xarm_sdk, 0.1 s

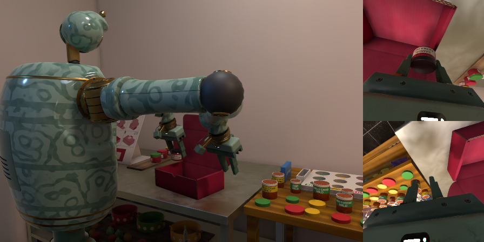R 448 -299 985, 41 8 -91, -11 99 4, 30. L 470 18 983, 34 3 -94, -11 99 0, 55. Base. Camera -266 -974 1273, 60 79 -12, 79 -61 -4
right.set_servo_cartesian([447.6, -299.2, 985.0, 177.7, 24.8, -174.8])
right.set_gripper_position(233)
left.set_servo_cartesian([469.7, 18.1, 982.5, -179.7, 20.1, -173.4])
left.set_gripper_position(422)
base.move(0.0, 0.0, 0.0)

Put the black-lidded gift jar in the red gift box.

right.set_servo_cartesian([447.4, -299.2, 985.0, 177.6, 24.8, -174.8])
left.set_servo_cartesian([481.2, -46.8, 981.0, -179.2, 20.3, -173.5])
left.set_gripper_position(337)
